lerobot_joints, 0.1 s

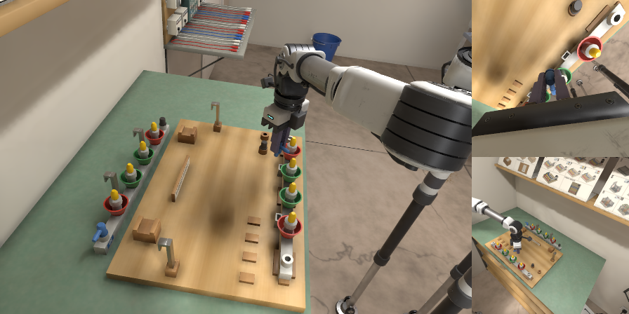R joints -60 109 92 134 78 76 -35, 584 -47 145, 1 0 -100, -61 -79 0, 16. Torso joints 653. Base. Camera 638 628 652, 5 -77 -64, -99 -14 9
{"j1.pos": -59.8, "j2.pos": 109.1, "j3.pos": 91.6, "j4.pos": 133.9, "j5.pos": 77.5, "j6.pos": 75.5, "j7.pos": -35.0, "grip.pos": 15, "t1.pos": 652.6, "forward.pos": 0.0, "left.pos": 0.0, "turn_left.pos": 0.0}

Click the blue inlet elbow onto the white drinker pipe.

{"j1.pos": -70.6, "j2.pos": 108.0, "j3.pos": 88.8, "j4.pos": 136.0, "j5.pos": 76.9, "j6.pos": 77.7, "j7.pos": -15.9, "grip.pos": 7, "t1.pos": 652.6, "forward.pos": 0.0, "left.pos": 0.0, "turn_left.pos": 0.0}
